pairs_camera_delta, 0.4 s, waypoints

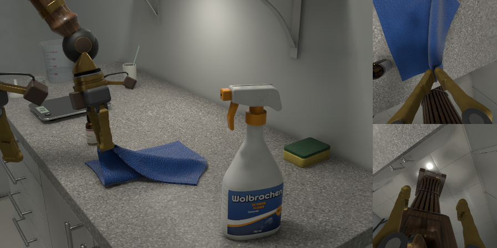R -274 67 592, 2 92 38, -19 38 -91, 100. L -173 41 909, 20 96 19, 50 7 -86, 2. Camera 1337, -2 -92 -38

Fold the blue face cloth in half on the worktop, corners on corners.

R: position x=+0 y=+0 z=+0 rotation rx=+0.0 ry=+0.0 rz=-0.1 | L: position x=-2 y=+0 z=+1 rotation rx=+0.0 ry=+0.2 rz=-0.3 grip=-2
